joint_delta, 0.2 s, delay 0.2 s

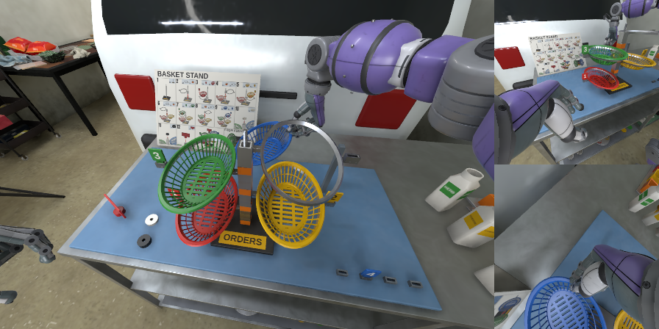R joints 129 27 -112 49 110 -82 120, 662 -203 950, 12 62 -78, -16 -76 -63, 0, tips 14 40 124, 23 51 126, 6 53 125, -10 42 56. L joints 104 115 -89 125 131 -47 -22, 310 327 951, -17 -47 -87, -94 34 0, 40, tips 15 -19 125, 24 -75 126, 6 -75 126, -10 -41 66. Torso joints 393. Base. Head -6 44. Camera 180 -9 1277, 72 -8 -69, -11 -99 0

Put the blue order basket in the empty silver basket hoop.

R505500502502501494514500t505528487i497485493m499487493r500501499 L500500500500500500500501t500501500i500499500m500500500r500500500 B500500500 E499500
